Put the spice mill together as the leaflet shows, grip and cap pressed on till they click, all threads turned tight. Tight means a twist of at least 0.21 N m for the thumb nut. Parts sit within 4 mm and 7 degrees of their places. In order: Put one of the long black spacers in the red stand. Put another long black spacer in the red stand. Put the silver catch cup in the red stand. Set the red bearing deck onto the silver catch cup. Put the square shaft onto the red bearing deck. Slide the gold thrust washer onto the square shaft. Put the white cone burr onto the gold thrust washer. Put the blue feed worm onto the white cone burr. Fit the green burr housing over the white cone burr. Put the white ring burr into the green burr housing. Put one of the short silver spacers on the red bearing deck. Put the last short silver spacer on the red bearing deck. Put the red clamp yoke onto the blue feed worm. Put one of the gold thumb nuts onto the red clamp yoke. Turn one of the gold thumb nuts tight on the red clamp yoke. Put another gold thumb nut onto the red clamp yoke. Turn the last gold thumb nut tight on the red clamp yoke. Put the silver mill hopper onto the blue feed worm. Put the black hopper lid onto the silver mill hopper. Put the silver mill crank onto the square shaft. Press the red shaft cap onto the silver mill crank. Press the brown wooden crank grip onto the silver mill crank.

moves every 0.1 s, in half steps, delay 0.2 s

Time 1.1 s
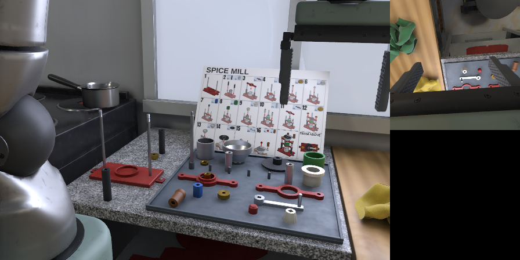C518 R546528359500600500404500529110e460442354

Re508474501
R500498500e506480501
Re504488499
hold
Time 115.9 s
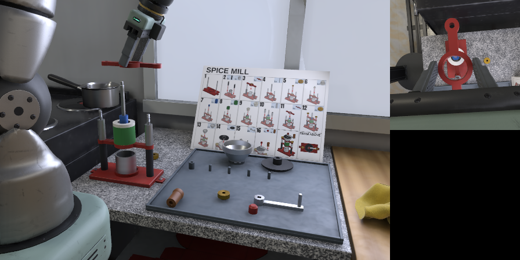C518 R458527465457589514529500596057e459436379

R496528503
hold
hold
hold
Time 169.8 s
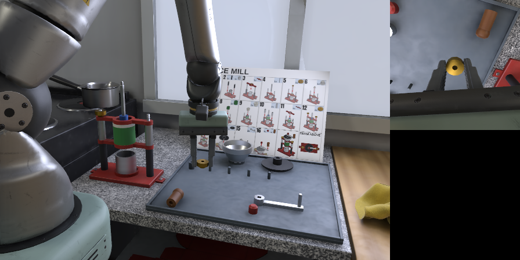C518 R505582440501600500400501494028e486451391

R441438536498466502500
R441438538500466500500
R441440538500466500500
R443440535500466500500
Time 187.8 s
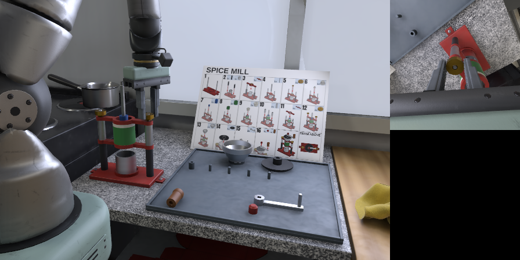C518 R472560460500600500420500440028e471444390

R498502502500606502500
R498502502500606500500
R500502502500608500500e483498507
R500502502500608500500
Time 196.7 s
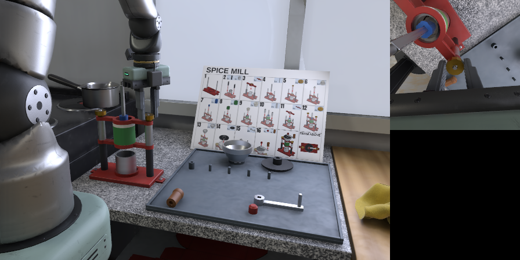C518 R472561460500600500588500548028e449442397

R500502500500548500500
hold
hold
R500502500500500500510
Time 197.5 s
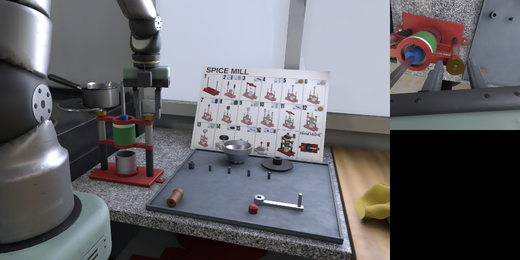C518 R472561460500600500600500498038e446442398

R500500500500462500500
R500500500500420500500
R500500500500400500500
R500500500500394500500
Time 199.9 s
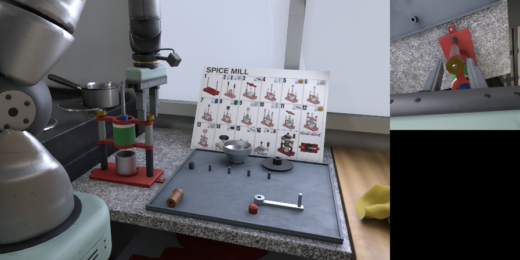C518 R472561460500600500459500409038e475445390

R500500500500394500500
R500500500502394500500
R500500500500394500500
R500500500500396500500
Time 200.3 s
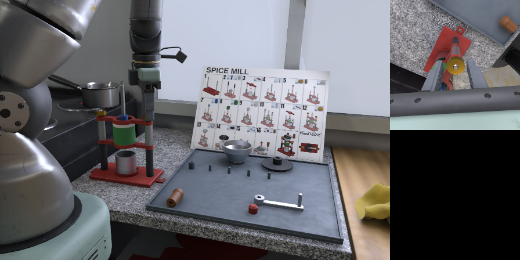C518 R472561460500600500540500408038e483449388

R500500500500430500500
R500500500500474500500
hold
hold
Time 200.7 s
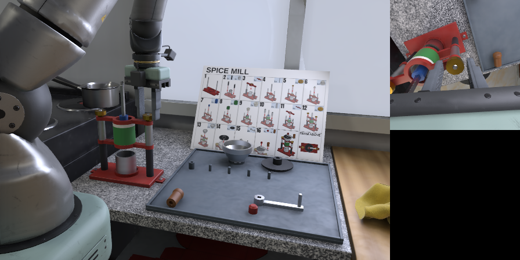C518 R472561460500600500586500448038e491453387

R502500498500502500462
hold
R500500500
hold
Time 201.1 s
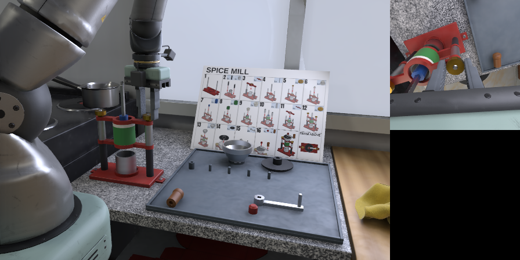C518 R472561460500600500585500448028e491453387

R500500500500502500500
R498500500500534500500
R498500500500576500500
R498502500500596500500e466482505
R498502500500600500500
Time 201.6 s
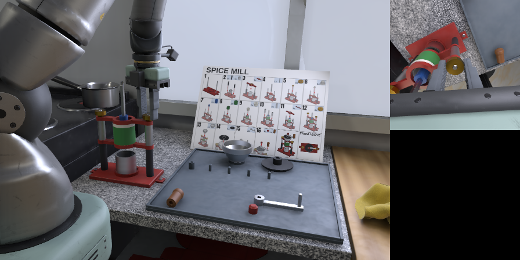C518 R472561460500600500574500433028e490452387

R498502500500598500500
R498502500500600500500
R498502500500600500500
R498502500500600500500
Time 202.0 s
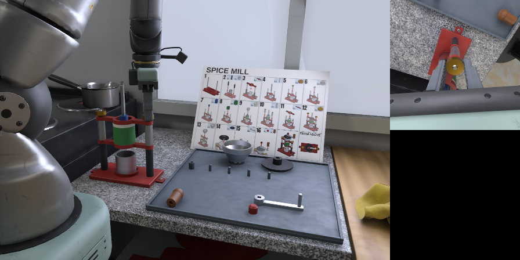C518 R472561460500600500507500400028e482448388

R498502502500600500500
R498502502500600500500
R498502502500600502500
R498502502500598502500
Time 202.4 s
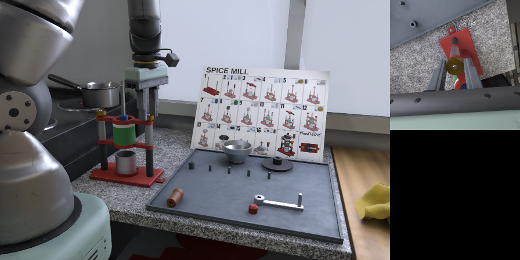C518 R472561460500600500435500424028e473445390

R498502502500598500500
R498502502498600500500e481496509
R498502502500600502500
R498502502500600502500
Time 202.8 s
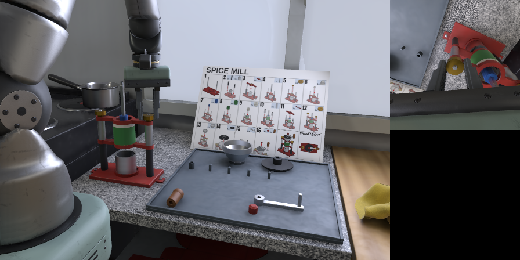C518 R472561460500600500400500500028e466443392

R500502502500600500500
R500502502500600500500
R500502502500600500500
R500502502500598500500
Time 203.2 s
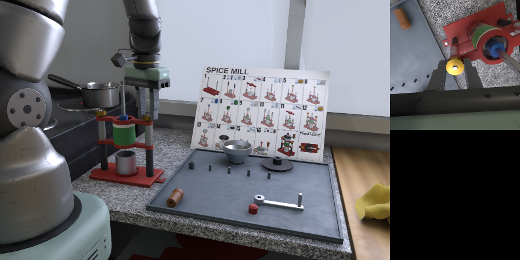C518 R472561460500600500422500563028e462442393

R500502502500586500500
R500502502500570500500
R500502502500562500500
R500502502500560500500
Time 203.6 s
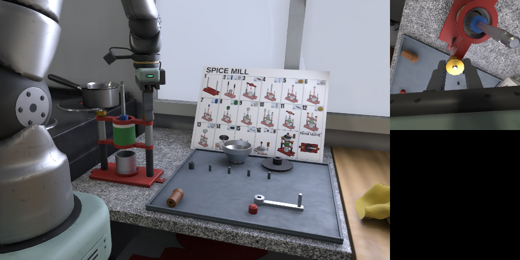C518 R472561460500600500480500598028e457442394

R500502502500560500500
R500502500500562500500
R500502500500562500500e494500503
R500502500500562500500
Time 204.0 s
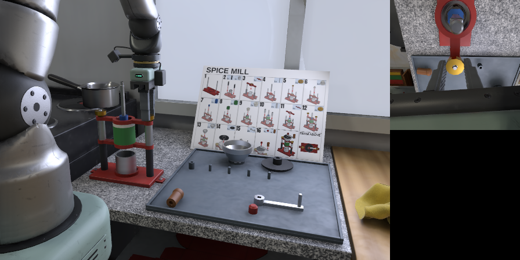C518 R472561460500600500525500597029e454442395

R502502500500564500500
R500502500500562500500
R500502500500560500500
R500502500500562500500
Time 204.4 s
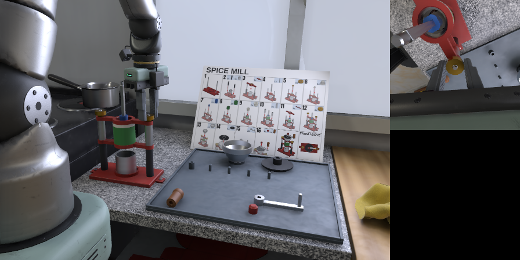C518 R472561460500600500567500575029e452442396

R500502500500562500500
R500502500500562500500
R500502500500562500500
R500500500500558500500
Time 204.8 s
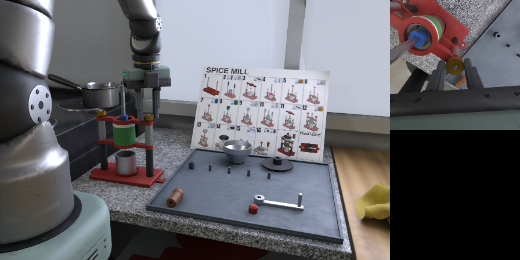C518 R472561460500600500593500537029e449442397

R500500500500540500500
hold
R500500500500504500500
hold
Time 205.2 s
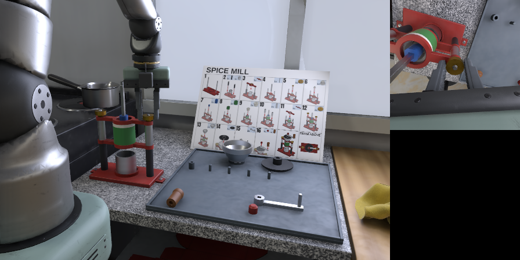C518 R472561460500600500600500504029e446442398

R500500500500502500520
hold
hold
hold
hold
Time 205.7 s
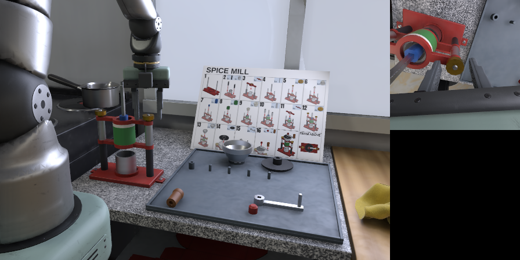C518 R472561460500600500600500503049e446442398

R500488500
R502472502
R522462511504496501500
R548464523510490500500
R570484532514486502500
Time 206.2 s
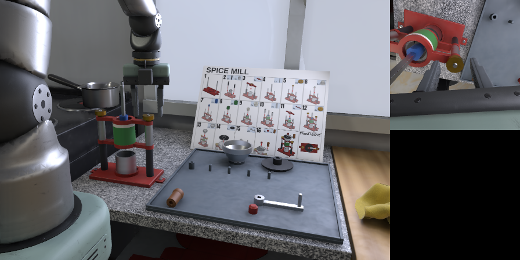C518 R472558460500600500600500503049e446441396

R581510538518482501500
R587524541519482503500
R587524539519482503500
R587524539521482503500
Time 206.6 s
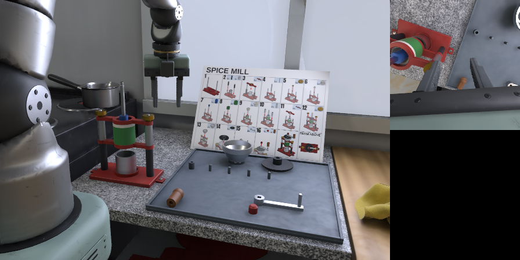C518 R488556468498599512599500515049e456444399

R587524541521482505500e583536513
R587524541519480505500e589542512
R587524539519480505500
R585526539519482507500
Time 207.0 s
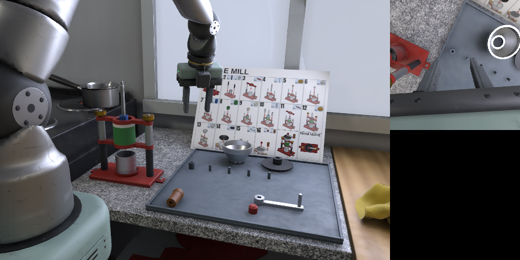C518 R505560476493597524596500527049e468450402

R585530539519484507500
R574544533517486505500
R555560526513488506500
R533564517509492505500
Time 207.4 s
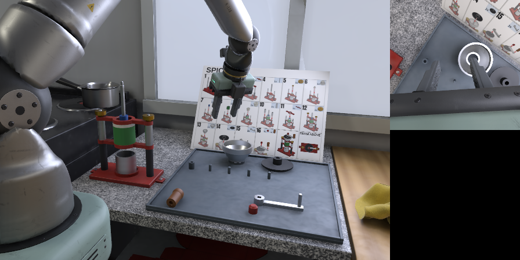C518 R525566485484592535591500541049e488462405

R515554508504496501500
R503530504
R500512500
hold
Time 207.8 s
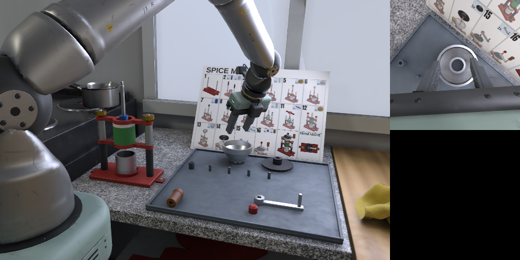C518 R533579489479589540588500547049e499475408

hold
R500500500500500500540
R500500500500500500540
R500500500500500500540
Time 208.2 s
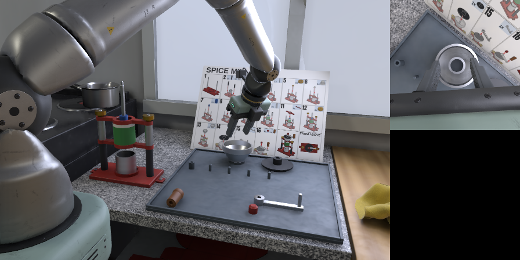C518 R533580489479589540588500547049e499476408

R498500500500500500521
hold
R500500500
hold
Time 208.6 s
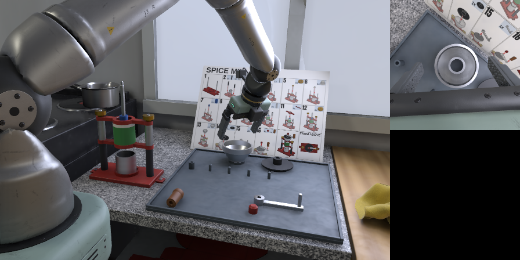C518 R533580489479589540588500547110e499475408

R502508500
R500520500
R500536502
R502546502
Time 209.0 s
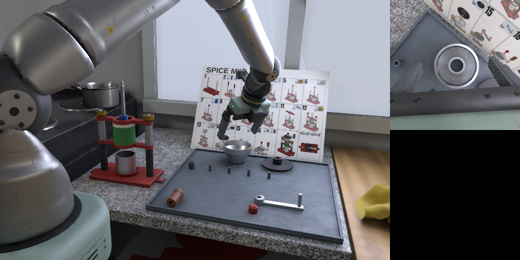C518 R533582489479589540588500547110e500477408

R502540502
R500528500
R500514500
R500506500
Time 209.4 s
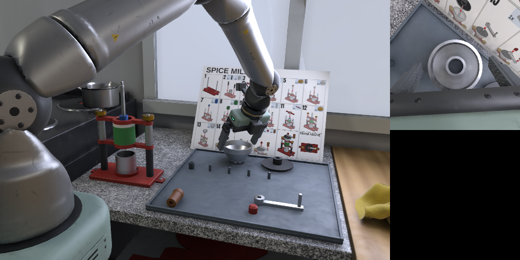C518 R534591489479589540588500547110e502482410

hold
hold
R500500500500500500460
R500500500500500500460
R500500500500500500460
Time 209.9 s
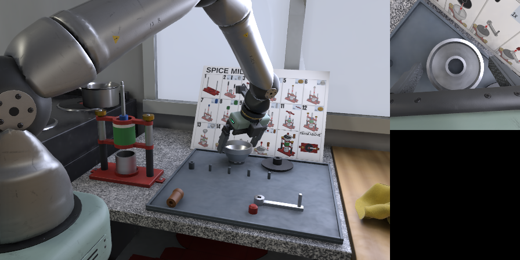C518 R534591489479589540588500547110e502482410

R500500500500500500490
R500498500500500500490
R498486500500500500490
R496468499
R474450492
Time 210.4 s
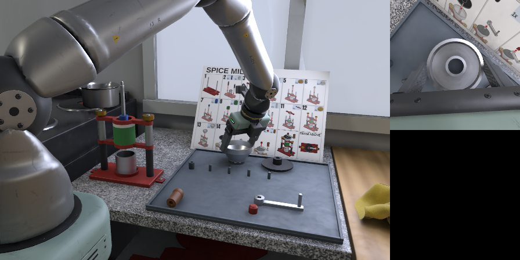C518 R534591489479589540588500547089e502482410

R447438484
R430432481
R424432480
R422434480
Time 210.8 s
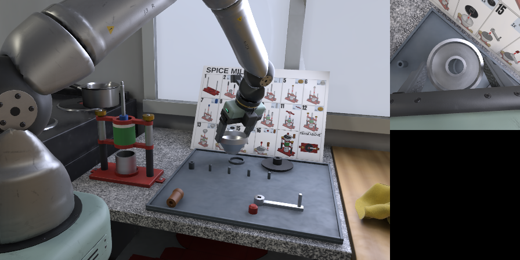C518 R526579487479589541588499547089e495468406

R422434478
R424432478e447438460
R424432478
R424432478
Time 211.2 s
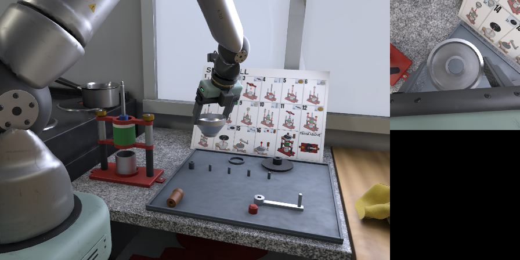C518 R510567482479589541589500546089e485456400

R424434480
R424434480
R424432480
R424432478
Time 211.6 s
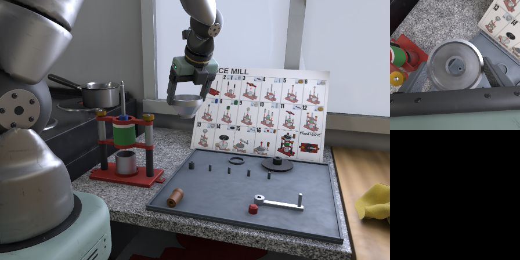C518 R493552477479589541589500547089e472444391

R424434478
R424432480
R424432480
R424436478
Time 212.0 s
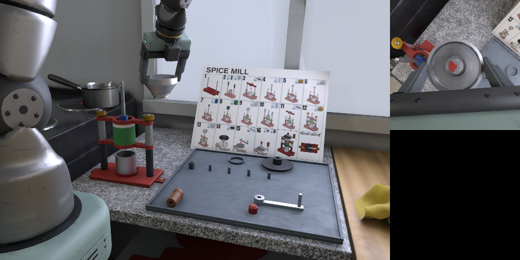C518 R476537472479589541589500546089e458436379

R426440479
R441470485
R464508491
R485518496
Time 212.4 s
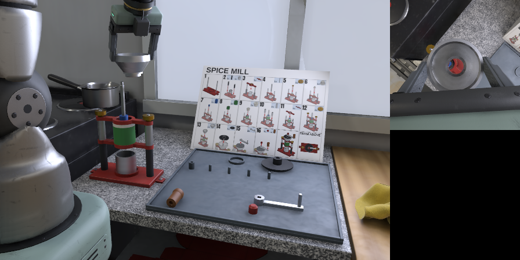C518 R459522468479589541589500546089e446431366

hold
hold
hold
R498514500
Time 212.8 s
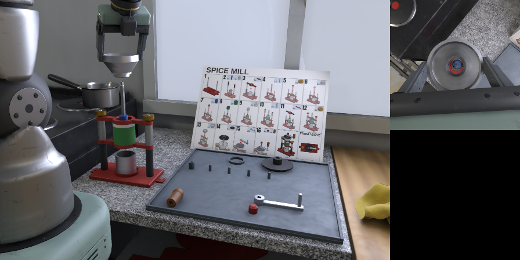C518 R455524466479589540588500547089e445431365

R498534500
R500554502
R500568500
R500574500
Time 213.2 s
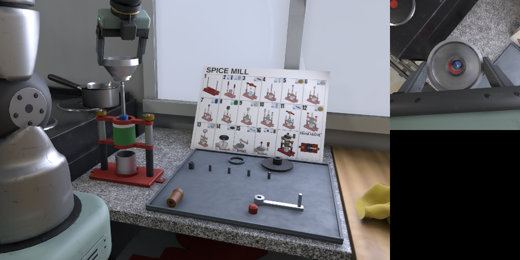C518 R454528466479589540588500547089e446432366

R500572500
R502564500
R502552498
R500534498
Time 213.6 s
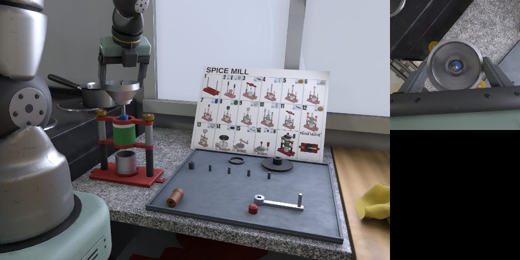C518 R454543467479589540588500547089e451434375

R498518500
R500512500
R500512500
hold
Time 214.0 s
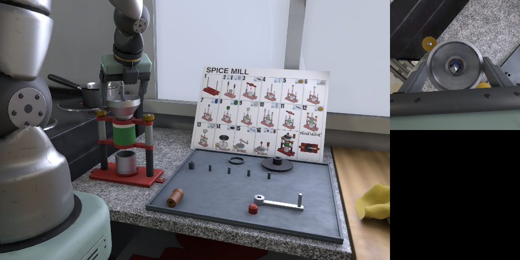C518 R454552466479589540588500547089e454436380

hold
hold
R500500500498500500516
hold
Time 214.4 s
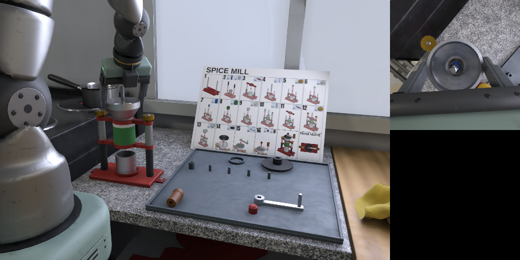C518 R454553466479589540588500547089e455436381

hold
hold
R500490500
R500474500
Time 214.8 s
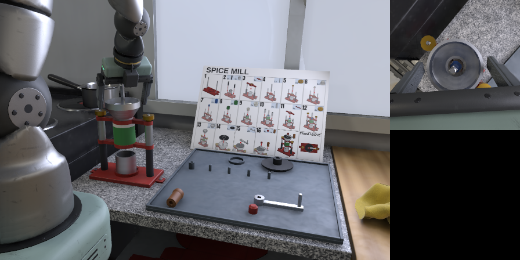C518 R454553466479589540588500547105e455436382

R504450499
R510426500
R533422505
R564442508
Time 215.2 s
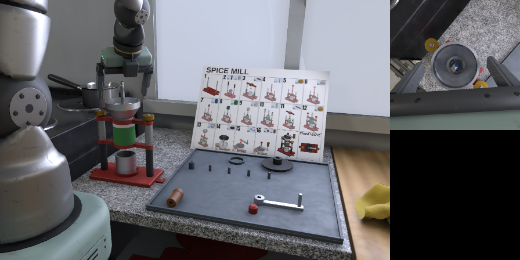C518 R455545466479589540588500547105e452435378

R587478511
R593514512
R593538514e557520540
R595548511502500500500
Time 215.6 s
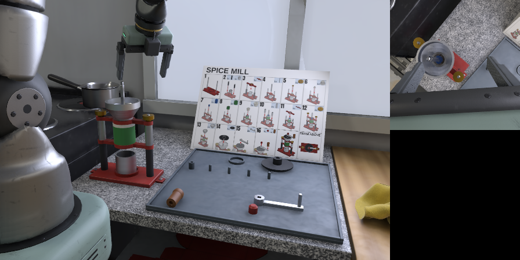C518 R470536468479589540588501547105e452434374

R595548509
R591548510
R591550512
R593550512
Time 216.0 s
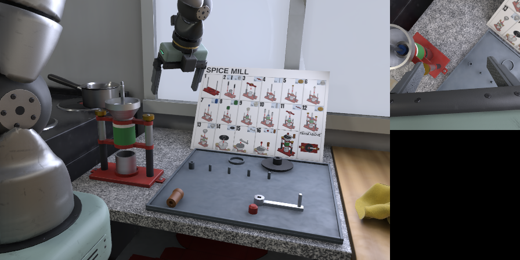C518 R491546471478589540588500547105e465439383

R593550510
R591550510
R591550512
R591548512
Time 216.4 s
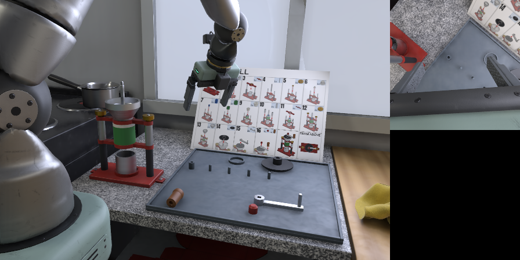C518 R511557473478589540588500547105e479448392

R593548510
R591550510
R591550512
R593548512
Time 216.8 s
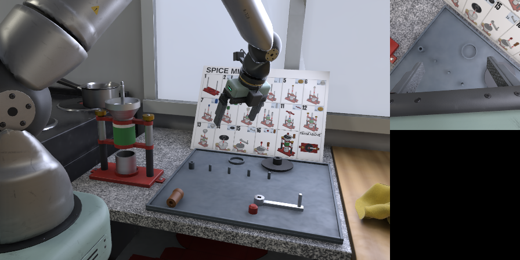C518 R532568476478589540588501547105e493461399

R593548510
R591550510
R574546509
R552542506
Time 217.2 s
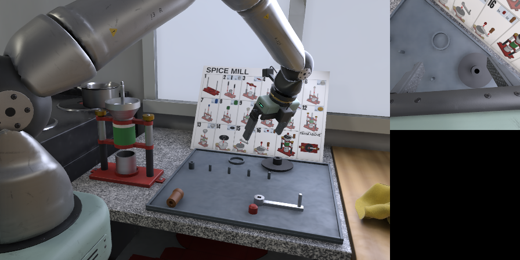C518 R552579479478589540588501547105e505478404

R527530504
hold
hold
hold
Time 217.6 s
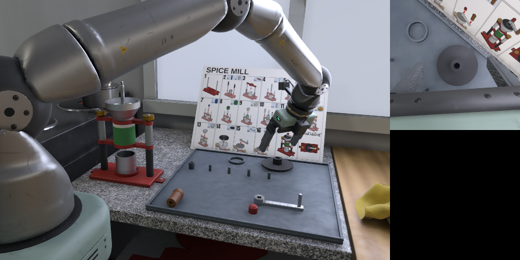C518 R562587480478589540588501547105e512493406

hold
R500512502500502500460
R502524502502502500460
R502538502502500500460
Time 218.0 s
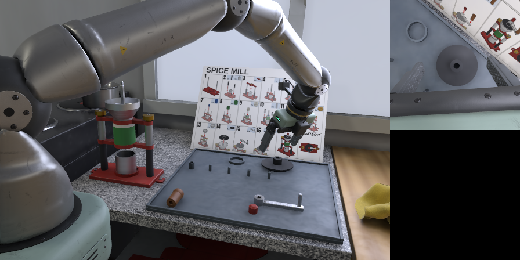C518 R562587480479589540588500547104e512493406

R502544502500500500481
R500538500
R500526500
hold
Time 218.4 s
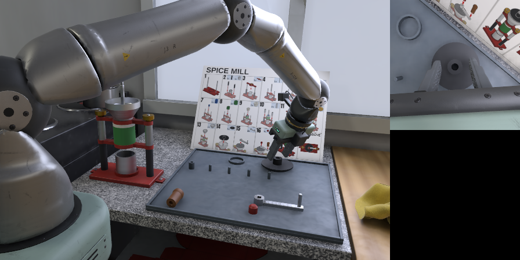C518 R562596480479589540589500546046e514498407

R500504500
R500500500
hold
R500500500500500500460
R500500500500500500460
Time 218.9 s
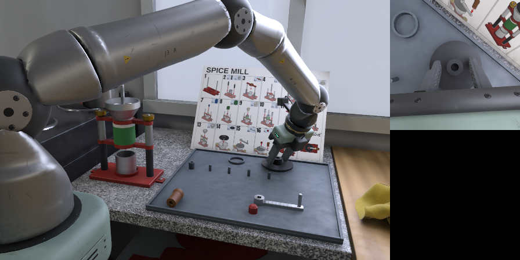C518 R562598480479589541589500546046e514500407

R500500500500500500463
hold
R500496500
R500480500
